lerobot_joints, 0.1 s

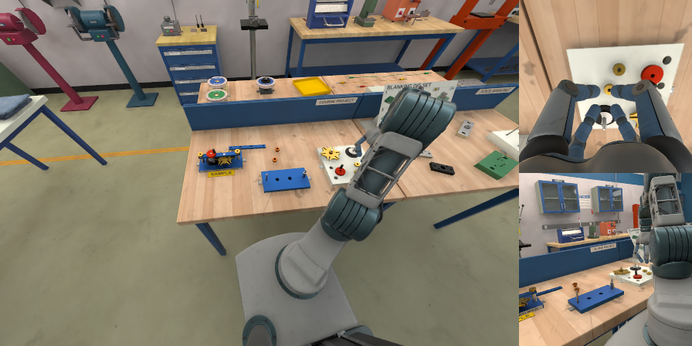R joints 61 -11 26 92 0 63 -84, 406 -464 91, 0 1 -100, 83 56 0, 32, tips 0 -26 157, 26 0 157, 0 25 158, -26 0 157. Torso joints 580. Base. Camera 11 144 683, 58 -15 -80, -25 -97 0
{"j1.pos": 61.3, "j2.pos": -11.1, "j3.pos": 25.5, "j4.pos": 91.9, "j5.pos": -0.3, "j6.pos": 63.0, "j7.pos": -84.2, "grip.pos": 20, "thumb_x.pos": 0.0, "thumb_y.pos": -25.5, "thumb_z.pos": 157.4, "index_x.pos": 25.5, "index_y.pos": 0.0, "index_z.pos": 157.4, "middle_x.pos": 0.0, "middle_y.pos": 25.5, "middle_z.pos": 157.6, "ring_x.pos": -25.8, "ring_y.pos": 0.0, "ring_z.pos": 157.2, "t1.pos": 579.6, "forward.pos": 0.0, "left.pos": 0.0, "turn_left.pos": 0.0}

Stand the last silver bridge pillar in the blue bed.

{"j1.pos": 61.9, "j2.pos": -9.5, "j3.pos": 30.7, "j4.pos": 84.5, "j5.pos": 0.6, "j6.pos": 64.9, "j7.pos": -86.2, "grip.pos": 20, "thumb_x.pos": 0.0, "thumb_y.pos": -26.1, "thumb_z.pos": 156.8, "index_x.pos": 25.4, "index_y.pos": 0.0, "index_z.pos": 157.4, "middle_x.pos": 0.0, "middle_y.pos": 25.4, "middle_z.pos": 157.6, "ring_x.pos": -26.3, "ring_y.pos": 0.0, "ring_z.pos": 156.6, "t1.pos": 579.6, "forward.pos": 0.0, "left.pos": 0.0, "turn_left.pos": 0.0}
